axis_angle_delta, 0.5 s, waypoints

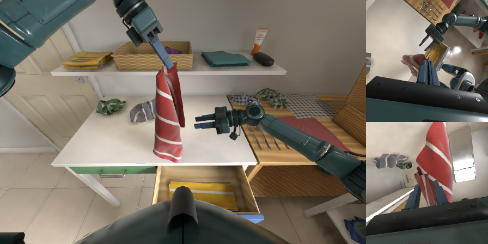R 505 -62 1035, 16 94 -31, -99 17 0, 32. L 497 42 1274, 1 -50 -86, -92 -34 19, 2. Base. Head 0 43. Camera 112 0 1405, 73 0 -68, 0 -100 0

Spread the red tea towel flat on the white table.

right position: 0.8 4.8 -1.4; rotation: -0.05 0.05 -1.00 0.2
left position: 0.0 0.0 0.0; rotation: -0.23 0.41 0.88 0.1; gripper: 0.0
base: 0.0 0.0 0.0
head: 0.1 -0.2
